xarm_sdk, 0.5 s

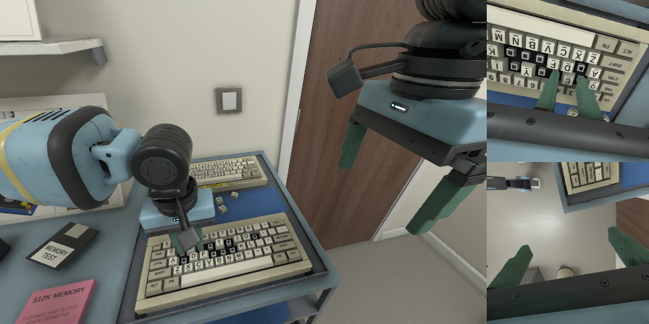R 389 -175 231, -1 0 -100, 97 22 -1, 110. L 419 105 51, 0 0 -100, -23 97 0, 26. Camera 199 0 401, 82 0 -57, 0 -100 0
right.set_servo_cartesian([388.7, -174.9, 231.3, -179.7, -0.1, 102.9])
right.set_gripper_position(848)
left.set_servo_cartesian([419.0, 105.3, 50.8, -179.8, 0.0, -166.8])
left.set_gripper_position(200)

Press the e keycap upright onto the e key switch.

left.set_servo_cartesian([418.9, 105.3, 54.6, -179.8, 0.0, -166.9])
left.set_gripper_position(0)
